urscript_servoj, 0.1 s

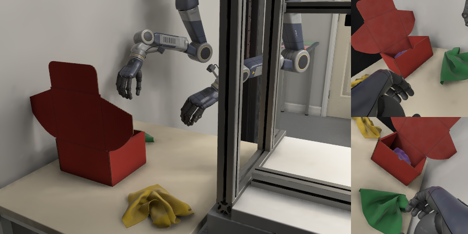R joints 16 -14 11 117 19 -70 -27, 365 -290 157, 0 0 -100, 100 0 0, 40, tips 15 20 124, 21 75 125, 4 74 125, -13 75 122, -28 77 110. L joints -32 -11 6 97 22 -37 -4, 392 -17 104, 6 -36 -93, -90 39 -21, 35, tips 15 -23 124, 21 -72 125, 4 -73 125, -13 -73 122, -28 -75 110. Torso joints 742. Base. Camera 1452 559 549, -81 -49 -34, -51 86 -3
servoj([0.2758, -0.2506, 0.1926, 2.0473, 0.3368, -1.2188, -0.4735]) # right
rq_move(149) # right
set_thumb([0.015, 0.020, 0.124]) # right
set_index([0.021, 0.075, 0.125]) # right
set_middle([0.004, 0.074, 0.125]) # right
set_ring([-0.013, 0.075, 0.122]) # right
set_little([-0.028, 0.077, 0.110]) # right
servoj([-0.5512, -0.1893, 0.0961, 1.6855, 0.3842, -0.6429, -0.0765]) # left
rq_move(163) # left
set_thumb([0.015, -0.023, 0.124]) # left
set_index([0.021, -0.072, 0.125]) # left
set_middle([0.004, -0.073, 0.125]) # left
set_ring([-0.013, -0.073, 0.122]) # left
set_little([-0.028, -0.075, 0.110]) # left
set_torso([0.742])
set_base([0.000, 0.000, 0.0000])

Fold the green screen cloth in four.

set_thumb([0.015, 0.019, 0.124]) # right
set_middle([0.004, 0.075, 0.125]) # right
set_ring([-0.013, 0.076, 0.122]) # right
set_little([-0.028, 0.078, 0.110]) # right
servoj([-0.5817, -0.1325, 0.0388, 1.6165, 0.2826, -0.5908, -0.0644]) # left
rq_move(162) # left
set_thumb([0.014, -0.022, 0.124]) # left
set_index([0.021, -0.073, 0.125]) # left
set_middle([0.004, -0.072, 0.125]) # left
set_ring([-0.013, -0.072, 0.122]) # left
